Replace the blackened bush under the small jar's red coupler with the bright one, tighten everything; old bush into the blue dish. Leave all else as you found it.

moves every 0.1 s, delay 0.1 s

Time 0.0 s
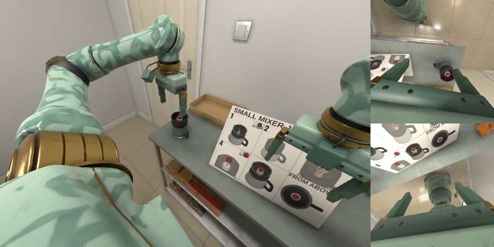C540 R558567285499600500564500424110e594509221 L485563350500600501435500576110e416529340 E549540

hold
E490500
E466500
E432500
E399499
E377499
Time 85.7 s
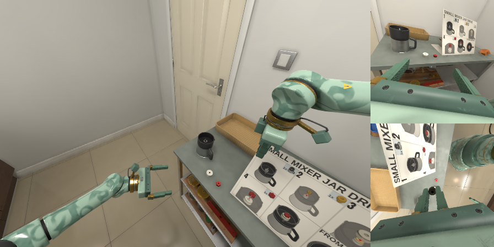C540 R558585314500600500443500418017e616522271 L478639320595521522522500402110e389600255 E503540

B478471538
B481475533
B483478529
B486481525
B488485520
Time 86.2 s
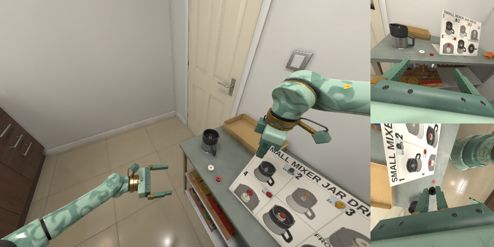C540 R558585314500600500443500418017e617522272 L478639320595521522522500402110e390600252 E503540

B491489515
B494492510
B497496505
L500500500
hold
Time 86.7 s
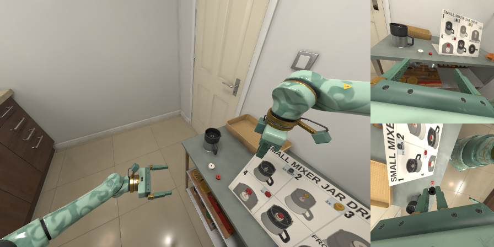C540 R558585314500600500443500418017e617522271 L478639320595521522522500402110e390600252 E503540

hold
hold
R512500498500503500500
R525500496500506500500
R540499494500508500500
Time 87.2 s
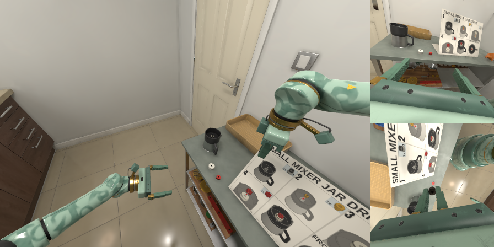C540 R563585313500600500439500421017e620523268 L478639320595521521522500402110e390599251 E503540

R549499492500510500500
R553500492500512500500
R554500492500512499500
R554500493500512499500
R554499493499512499500
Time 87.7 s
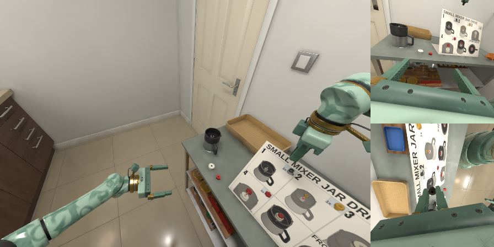C540 R593585309499600501423500436017e630529248 L478639320595521521522500402110e390600252 E503540

R555500493499512499500
R555500493500512499500
R554500492500512500500
R554499492500512500500
R555499493500512499500
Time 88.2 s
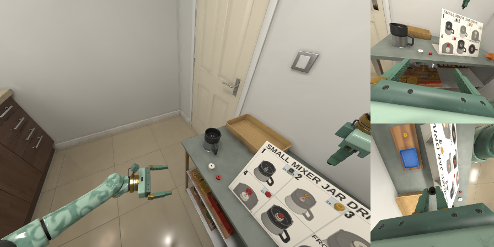C540 R618585305499600500412499452017e634535234 L478639320595521522522500402110e390600252 E503540

R555500493499512499500
R554504493499512499500
R551509493500511499500
R544519494500509499500
R536529495500506499500
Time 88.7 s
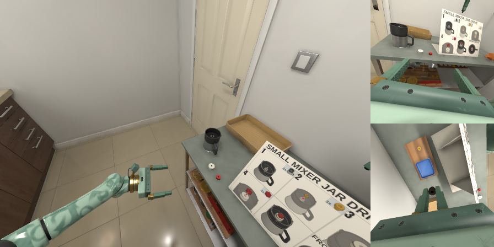C540 R646591301499600500404499471017e634537230 L478639320595521522522500402110e390600252 E503540

R524539497500503499500
R514544499
R506546500
R502545501
R499546501
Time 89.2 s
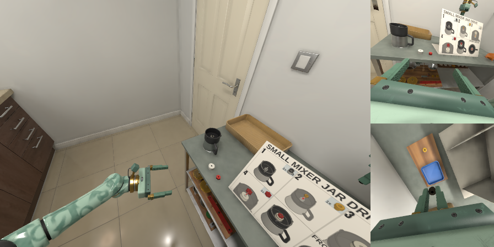C540 R652612300500600499404499473017e634539233 L478639320595521522522500402110e390600252 E503540

R499546501
R500546500
R500545500
R499542501
R499538501
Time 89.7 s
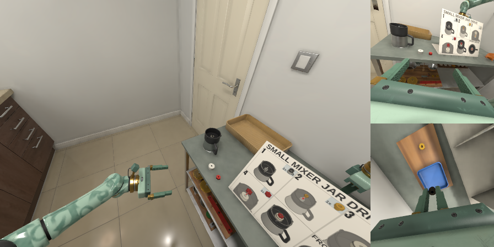C540 R652635300500600499404499473017e632544241 L478639320595521522522500402110e390599252 E503540

R499528501
R499517500
R499507500
hold
hold
